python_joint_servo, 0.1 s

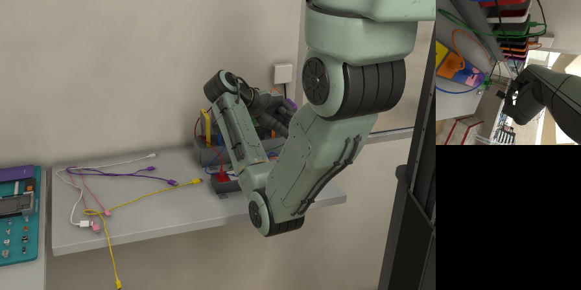R joints 70 23 101 -61 -104 -13, 53 -524 999, -76 28 -58, -28 -96 -9, 0, tips 23 50 129, 25 63 131, 8 55 76, -14 52 67. Torso joints 645. Camera 285 672 1612, -2 -88 -47, -100 2 -1
arm.servo_j([1.221, 0.403, 1.761, -1.068, -1.811, -0.220])
arm.gripper.move(0.000)
arm.move_thumb(0.023, 0.050, 0.129)
arm.move_index(0.025, 0.063, 0.131)
arm.move_middle(0.008, 0.055, 0.076)
arm.move_ring(-0.014, 0.052, 0.067)
torso.move(0.645)

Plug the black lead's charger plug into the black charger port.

arm.servo_j([1.275, 0.438, 1.553, -1.218, -1.731, -0.071])
arm.move_thumb(0.028, 0.079, 0.106)
arm.move_index(0.032, 0.035, 0.108)
arm.move_middle(0.008, 0.055, 0.075)
arm.move_ring(-0.014, 0.052, 0.066)
